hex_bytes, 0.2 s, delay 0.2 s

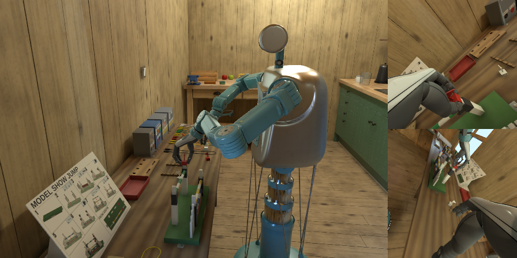R 86 561 1575, 0 100 0, -68 0 -73, 96, tips 16 -12 123, 21 106 124, 4 106 125. L -50 536 1228, 1 100 -3, 99 -1 -10, 17, tips 15 -30 124, 21 -61 125, 4 -62 125. Base. Camera 725, 0 30 95, 100 1 0

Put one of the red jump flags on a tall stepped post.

7A37A686C81086F6AA3F78088637F97FF78A80080079B7FE800800800800800800D167F98818207FE7B78147FE7D0811800800800
